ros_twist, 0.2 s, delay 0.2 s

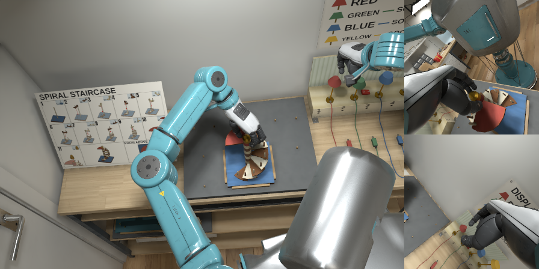R 500 -213 1142, 0 0 -100, 100 0 0, 16, tips 15 25 124, 15 69 125, 7 44 74. L 480 70 1006, 0 -1 -100, 75 66 -1, 29, tips 16 -25 124, 23 -69 125, 6 -69 125. Base. Camera -28 191 1953, 51 0 -86, -24 -96 -14

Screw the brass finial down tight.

right_twist: {linear: {x: 0.000, y: 0.000, z: 0.000}, angular: {x: 0.00, y: 0.00, z: 0.00}}
right_gripper: {position: 0.016}
right_thumb: {thumb_x: 0.000, thumb_y: 0.000, thumb_z: 0.000}
right_index: {index_x: 0.000, index_y: 0.000, index_z: 0.000}
right_middle: {middle_x: 0.000, middle_y: 0.000, middle_z: 0.000}
left_twist: {linear: {x: 0.000, y: -0.001, z: 0.063}, angular: {x: 0.00, y: 0.00, z: 0.00}}
left_gripper: {position: 0.030}
left_thumb: {thumb_x: 0.000, thumb_y: 0.000, thumb_z: 0.000}
left_index: {index_x: 0.000, index_y: 0.000, index_z: 0.000}
left_middle: {middle_x: 0.000, middle_y: 0.000, middle_z: 0.000}
cmd_vel: {linear: {x: 0.000, y: 0.000}, angular: {z: 0.00}}
